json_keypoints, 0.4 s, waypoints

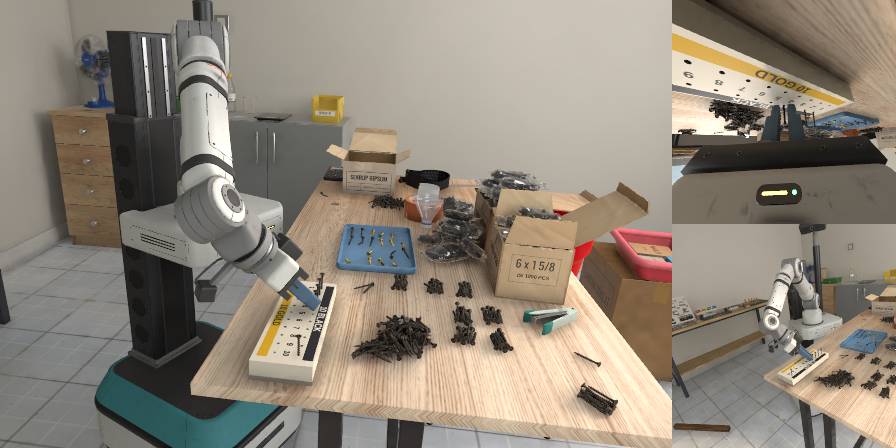R 586 -305 48, 29 61 -74, -90 43 1, 9. Base. Camera 969 -876 412, -48 81 -33, 85 52 4
{"arm": {"points": [552.0, -377.9, 137.4, 599.7, -311.4, 48.4, 573.1, -298.7, 48.6]}, "base": [0.0, 0.0, 0.000]}

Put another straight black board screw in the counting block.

{"arm": {"points": [550.0, -381.1, 145.3, 599.0, -315.2, 56.3, 569.7, -301.3, 56.4]}, "base": [-0.2, 0.0, 0.000]}
